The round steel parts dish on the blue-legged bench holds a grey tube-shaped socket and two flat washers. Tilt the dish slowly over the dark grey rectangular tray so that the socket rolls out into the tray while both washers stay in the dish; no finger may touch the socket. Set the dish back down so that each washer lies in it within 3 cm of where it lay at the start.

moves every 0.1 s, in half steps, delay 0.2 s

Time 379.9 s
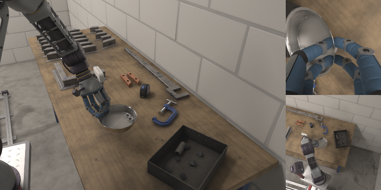C534 R455648443538586467419548532000t518495646i518507646m482506646r482494646e409519409

R453578526500512500500i497458467m497465477r497539469
R473574514500506500500i497458467m497465477r497539469
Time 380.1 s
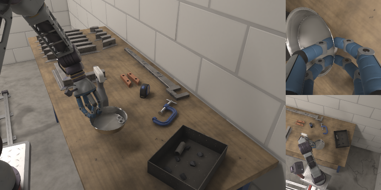C534 R448654447535586464421548539000t518495646i518507646m482506646r482494646e408524417

R489550504i497458467m497465477r497539469
R497526502i497458467m497465478r497539469
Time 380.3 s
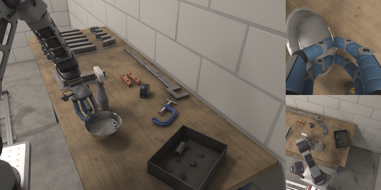C534 R444664449534586463422548541000t518494646i518507646m482506646r482494646e408529424

Ri497458467m497465478r497539469
Ri497458467m497465478r497539469
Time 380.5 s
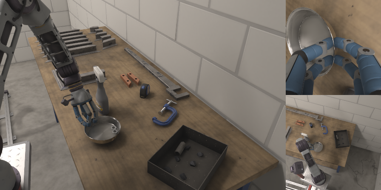C534 R444666449534587463422548541000t518494646i518507646m482506646r482494646e409531426

Ri497458467m497465478r497539469
Ri497458467m497465478r497539469
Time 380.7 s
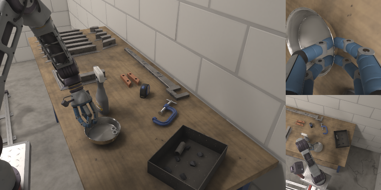C534 R444666449534587463422548541000t518494646i518507646m482506646r482494646e409531426

R500502500i497458467m497465478r497539469
R500508500i497458467m497465478r497539469
R500512500t503530480i497458467m497465478r497539469
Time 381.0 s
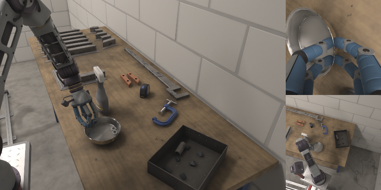C534 R444666449534587463422548541000t518494646i518507646m482506646r482494646e409531426

R500510500i497458467m497465478r497539469
R500506500499500498500i497458467m497465477r497539468
